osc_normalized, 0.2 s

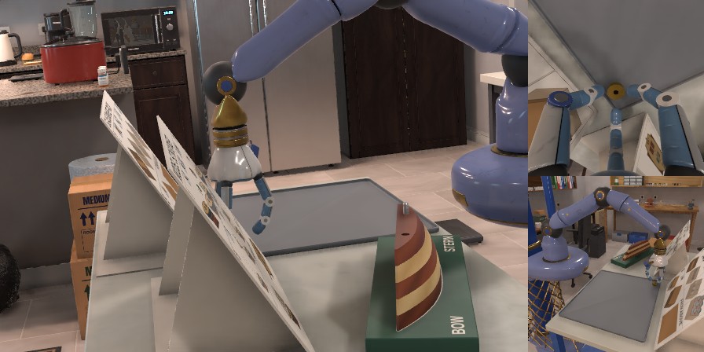R 637 69 42, -1 0 -100, -51 86 1, 39, tips 0 -28 146, 24 13 146, -24 14 146. Base. Camera 780 1428 441, -14 -97 -22, -98 16 -9

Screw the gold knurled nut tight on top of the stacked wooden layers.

[0.001, 0.002, -0.092, 0.000, 0.000, 0.000, 0.54, 0.000, 0.000, 0.000, 0.000, 0.000, 0.000, 0.000, 0.000, 0.000, 0.000, 0.000, 0.000]
